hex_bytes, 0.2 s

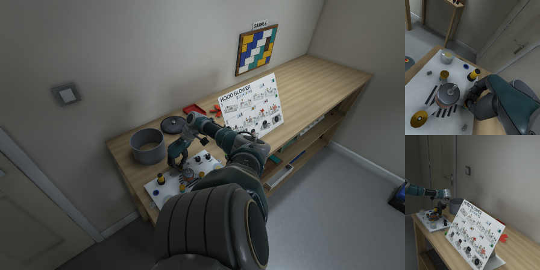R -101 692 544, 4 100 -6, -89 1 -46, 2, tips 15 43 121, 24 59 124, 6 61 125, -10 41 61, -22 40 55. Base. Head -83 43. Camera 1628, 0 68 73, 100 0 0

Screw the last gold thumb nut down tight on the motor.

800800800800800800F417F980D7FC8008008008017F3803800800800800800800800800800800800
